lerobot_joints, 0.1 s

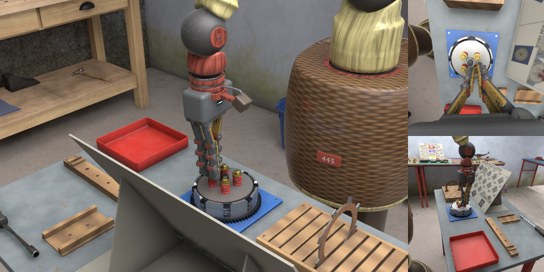R joints 17 13 36 103 1 30 76, 487 -136 93, -2 2 -100, 100 -7 -2, 6. Torso joints 269. Camera 1154 331 620, -71 -51 -49, -57 82 -3
{"j1.pos": 17.0, "j2.pos": 13.2, "j3.pos": 35.5, "j4.pos": 102.5, "j5.pos": 1.3, "j6.pos": 29.8, "j7.pos": 76.0, "grip.pos": 5, "t1.pos": 268.8}

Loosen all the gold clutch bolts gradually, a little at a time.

{"j1.pos": 17.1, "j2.pos": 13.8, "j3.pos": 36.5, "j4.pos": 102.2, "j5.pos": 2.1, "j6.pos": 28.7, "j7.pos": 47.6, "grip.pos": 0, "t1.pos": 268.2}
